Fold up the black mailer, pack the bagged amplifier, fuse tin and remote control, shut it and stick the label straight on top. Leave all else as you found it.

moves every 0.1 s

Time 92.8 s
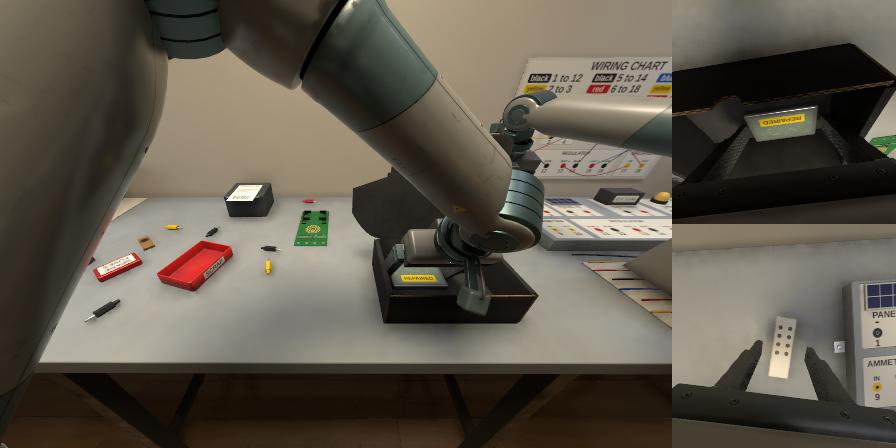C532 R601578394504598520598500478070e630517302 L541585340500585553400500500118e471479299 E500532

L496438498500501500500e474482489
L484434494498506500500e456480492
R499499499 L465441489496514500500e432481497
L445455486495522501500e408489506
L429472487494528502500e392502513
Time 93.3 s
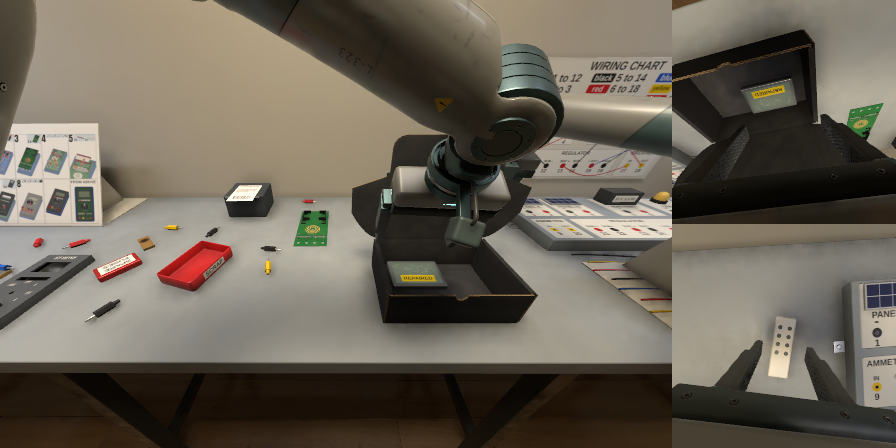C532 R601579394504598520598500478070e630517302 L532561337506586550401500513118e449471296 E500532

L420486492493530503500e386518517
L416497498493532505500e386532518
L415503503493532506500e389543515
L415506505493532506500e395551509
L414506506493531506500e402555502
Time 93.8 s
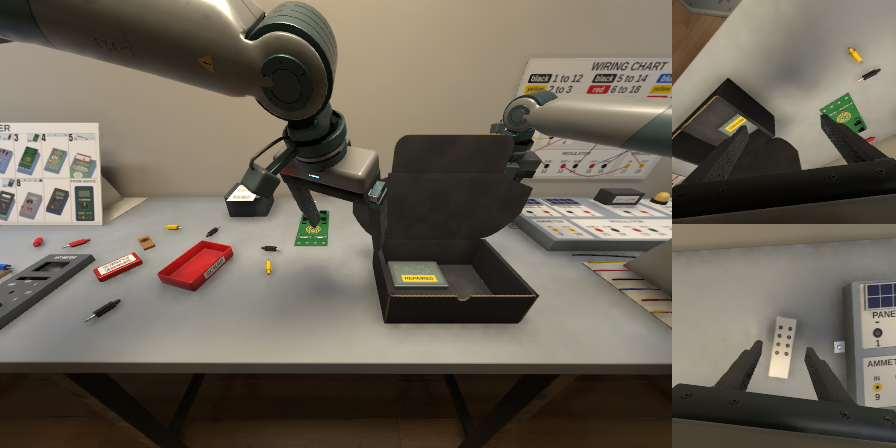C532 R601578394504598520598500478070e630517302 L499558336521591535417497555118e402483301 E500532

L413506506493531506500e411557495
L412506506493532506500e421556489
L412507506494532507500
L412507505495532507500
L412506505496532508500
